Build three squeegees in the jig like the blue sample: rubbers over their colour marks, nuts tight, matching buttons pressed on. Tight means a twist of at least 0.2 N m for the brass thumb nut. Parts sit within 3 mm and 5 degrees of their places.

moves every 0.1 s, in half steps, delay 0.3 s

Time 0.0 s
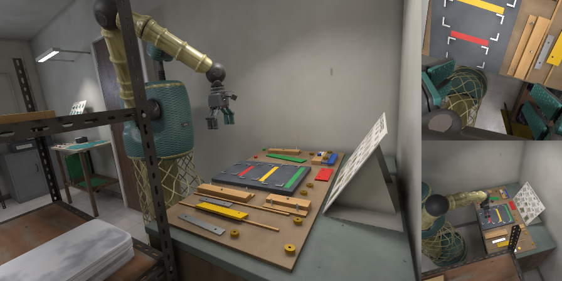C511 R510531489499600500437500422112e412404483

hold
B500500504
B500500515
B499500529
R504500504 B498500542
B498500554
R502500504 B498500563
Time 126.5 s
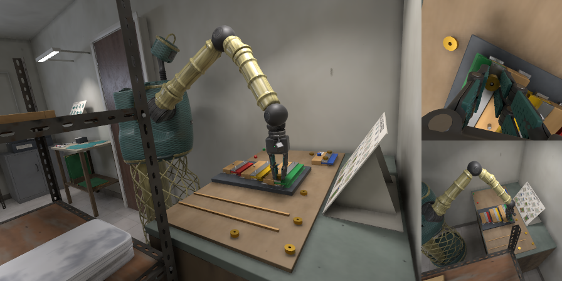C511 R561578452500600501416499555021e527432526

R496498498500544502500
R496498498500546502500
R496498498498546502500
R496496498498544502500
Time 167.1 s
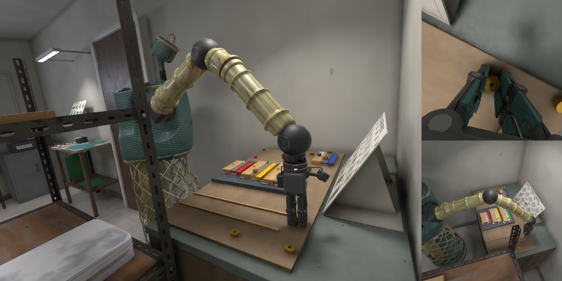C511 R554590392499600501454500411021e502455469

R498468500
R500440504
R501412508500498500500
R507404532500484500500
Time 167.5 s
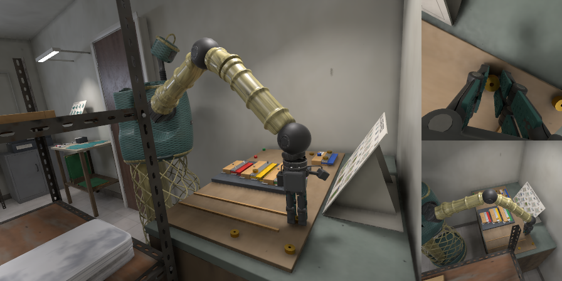C511 R554587392500600501454500411021e501453470

R519418567500462500500
R530446596498444502500
R537476613500434502500
R540494621500428500500
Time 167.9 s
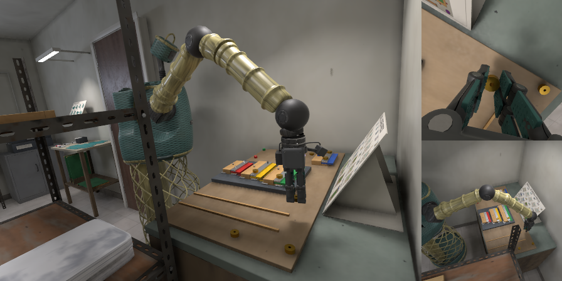C511 R556569398500600501467501405021e497438476

R540500619502426500500
R539500613502428500500
R537504609502430500500
R537502615502428500500
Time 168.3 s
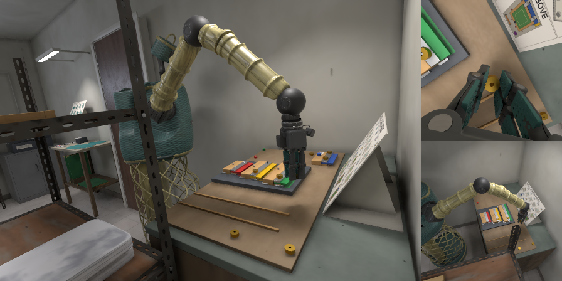C511 R565566424500600500520500402021e496429483

R540496621502428500500
R538494621500428500500e510486525
R537498617500428500500e512490525
R539500615502430500500e514496519
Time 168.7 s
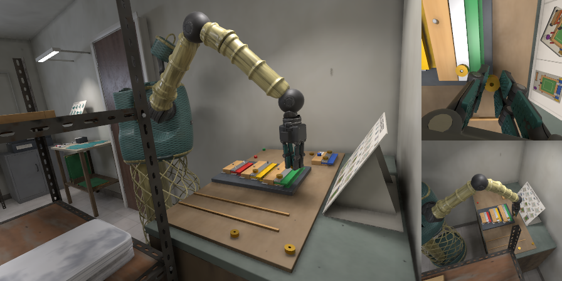C511 R574566449499600500568501427021e497425488

R539500615502430500500
R535506608502434498500
R530520594502444500500
R521532565502460500500
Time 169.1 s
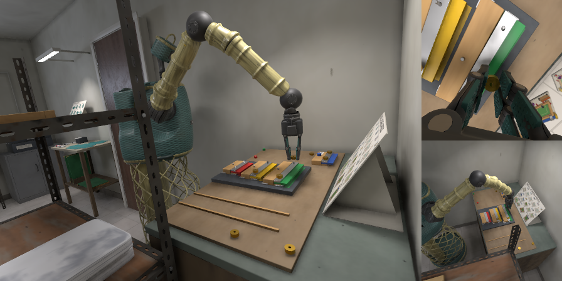C511 R583566474499600500597501474021e500423494

R511538531502480500500
R503530508
R500514500
hold
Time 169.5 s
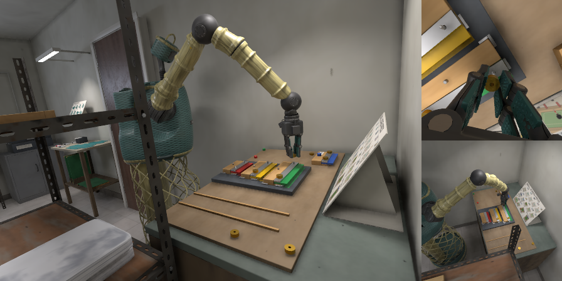C511 R588573489499600501600501505021e506427495

hold
hold
hold
R498498500
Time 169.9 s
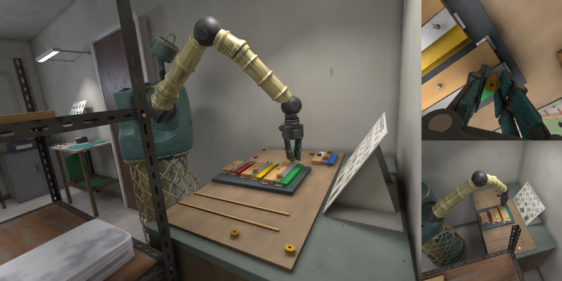C511 R588574489499600501600501505021e506428495

R498496502
R500496502
hold
hold
